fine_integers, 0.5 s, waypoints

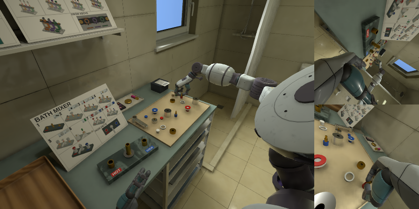R 843 -571 831, 0 0 -100, 73 68 0, 0, tips 24 42 133, 27 70 136, 9 54 86. L 503 179 972, 7 -85 52, -45 44 78, 119, tips 21 14 152, 30 -130 154, 6 -130 154. Base. Camera 236 388 1504, 56 -61 -56, -75 -67 -1
84251,-57149,83112,-12504,-28786,-49,0,2386,4229,13334,2708,7001,13581,866,5395,8617,50301,17860,97242,10150,-1713,4581,11900,2140,1356,15193,2991,-12961,15359,576,-13012,15448,0,0,0

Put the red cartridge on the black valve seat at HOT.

84332,-55737,87112,-12538,-28803,27,0,2404,4445,13289,2732,6714,13446,861,5392,8645,50300,17838,97228,10106,-1702,4606,11900,2136,1350,15194,2991,-12959,15360,574,-13010,15448,12,-50,-6
